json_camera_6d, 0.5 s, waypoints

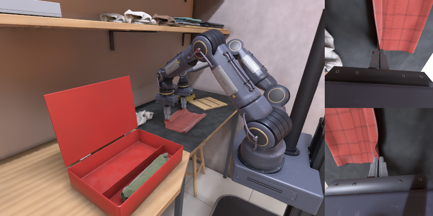R 138 -12 1174, 8 95 31, -82 -12 56, 2. L 27 47 976, 6 94 32, 83 14 -55, 2. Base. Camera 471, 2 -93 -38
{"right": {"position": [0.138, -0.012, 1.174], "rotation": [-0.564, 0.298, -0.770, -0.822, -0.118, 0.557], "gripper": 0.002}, "left": {"position": [0.027, 0.047, 0.976], "rotation": [0.562, -0.297, 0.772, 0.825, 0.137, -0.548], "gripper": 0.002}, "base": [0.000, 0.000, 0.000]}

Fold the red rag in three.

{"right": {"position": [0.167, -0.025, 1.147], "rotation": [-0.565, 0.297, -0.770, -0.825, -0.195, 0.530], "gripper": 0.000}, "left": {"position": [0.036, 0.045, 0.970], "rotation": [0.562, -0.296, 0.772, 0.827, 0.183, -0.531], "gripper": 0.005}, "base": [0.000, 0.000, 0.000]}
